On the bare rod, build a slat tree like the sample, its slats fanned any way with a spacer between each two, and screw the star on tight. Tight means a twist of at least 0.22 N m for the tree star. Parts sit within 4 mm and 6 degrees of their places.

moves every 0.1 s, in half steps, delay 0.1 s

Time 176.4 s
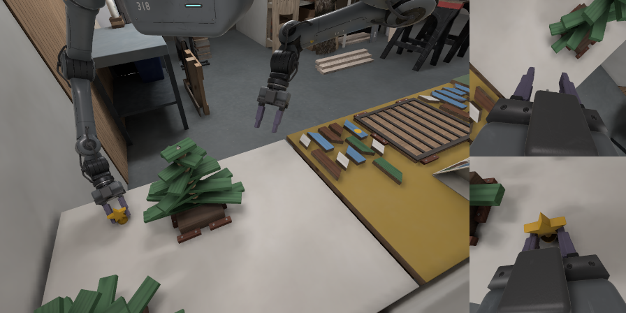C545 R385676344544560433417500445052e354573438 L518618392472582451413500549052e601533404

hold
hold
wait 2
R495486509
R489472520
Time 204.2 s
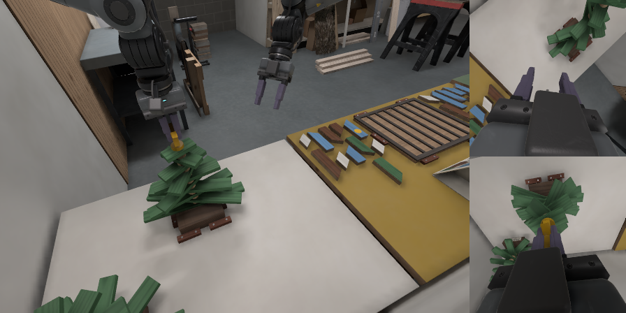C545 R454591354500600500597500523013e388492344 L518595392472582451413500549052e601511404

R500502500498602499500e502496499
R500502500500604500500
R500502500500604500500e504496499
R500502500498602499500e502494499
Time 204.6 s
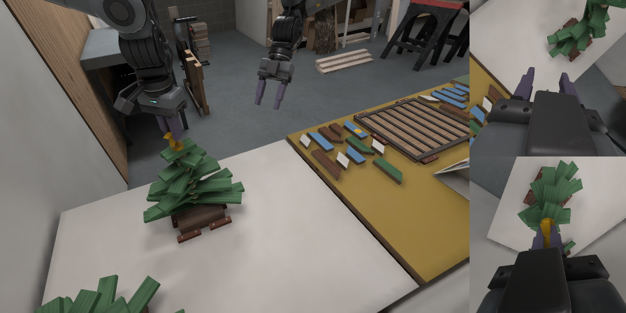C545 R454591354500600500585500448013e388492344 L518596392472582451413500549052e601511404

R500502500500602500500e496506501
R500502500500604500500e504494499
R500502500500604500500
R500502500500604500500e500502500
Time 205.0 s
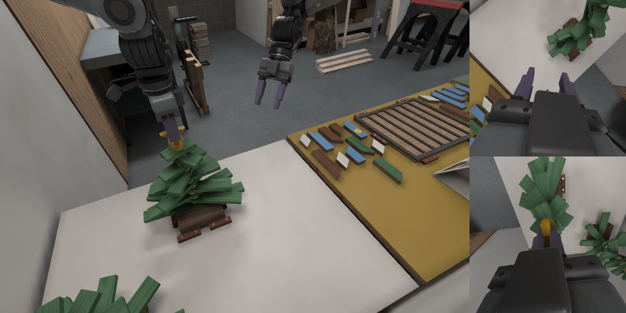C545 R454591354500600500523500403013e388492344 L518595392472582451413500549052e601511404

R500502500500604500500e502496499
R500502500500598500500
R500502500500572500500
R500502500500548500500e504496499
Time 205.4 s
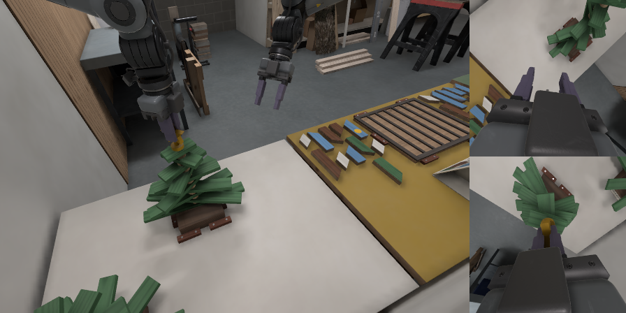C545 R454591354500600500456500410013e388493345 L518595392472582451413500549052e601511404

R500502500500538500500e509480496
R500502500500534500500
R500502500500532500500
R500502500500538500500
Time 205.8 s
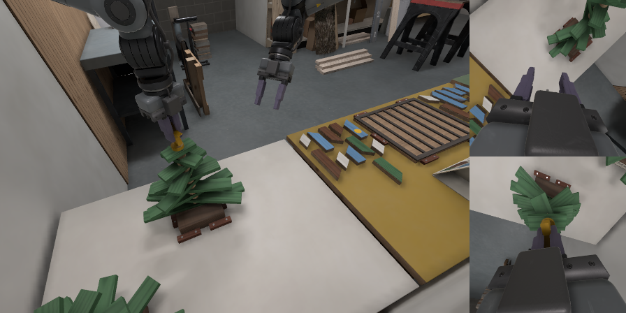C545 R454591354500600500433500425013e389492344 L518596392472582451413500549052e601511404

R500502500500564500500e495514503
R500502500500582500540
R500502500500556500540
R500502500500520500540
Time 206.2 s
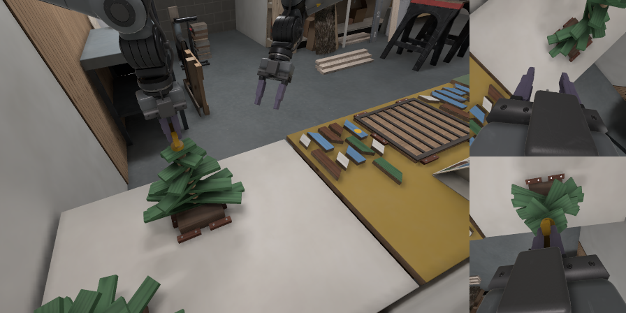C545 R454591354500600500407500463020e387495345 L518596392472582451413500549052e601511404

R500500500500504500540
R500500500500500500540
R500500500500498500531
hold
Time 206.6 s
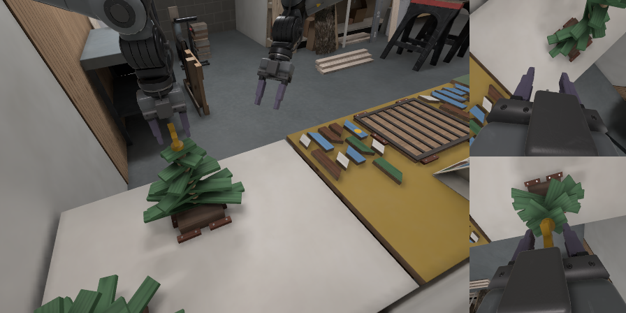C545 R454591354500600500406500465073e387495345 L518595392472582451413500549052e601511404

hold
hold
hold
R500500500500458500500
R500500500500414500500e508472494
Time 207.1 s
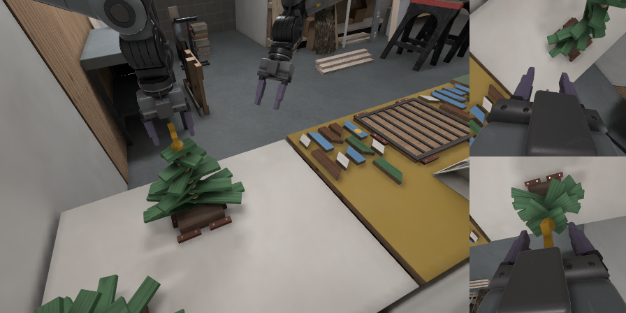C545 R454591354500600500412500453080e388494345 L518595392472582451413500549052e601511404

R501500498500398500500
R500500500500396500500
R500500500500398500500
R500500500500398500500e516468496
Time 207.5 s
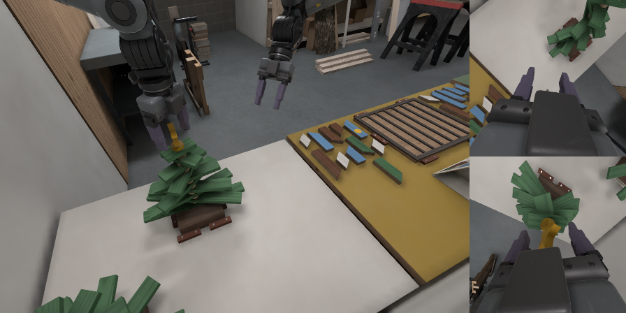C545 R454591354500600500471500404080e390488344 L518595392472582451413500549052e601511404

R500500500500398500500
R500498500500398500500
R500498500500398500500
R500500500500396500500e517470498
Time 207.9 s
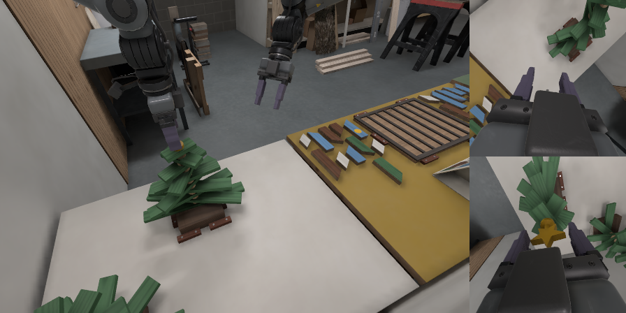C545 R454591354500600500547500412080e393482343 L518595392472582451413500549052e601512404

R500500500500396500500
R501500498500398500500e521466499
R500500500500398500500e515482500
R500500500500398500500e500496500
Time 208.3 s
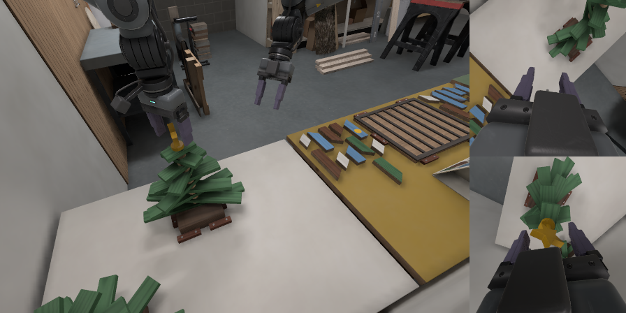C545 R454591354500600500596500471080e397476343 L518595392472582451413500549052e600511404

R500502500500398500500
R500500500500398500500e500500500
R500498500500398500500
R500500500500398500500e498502499
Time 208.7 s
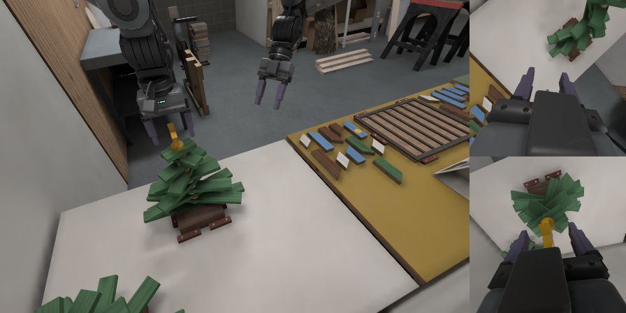C545 R454591354500600500588500547080e398475343 L518595392472582451413500549052e601511404

R500500500500398500500
R500500500500398500500e492506500
R500500500500396500500
R499500502500398500500e500500500
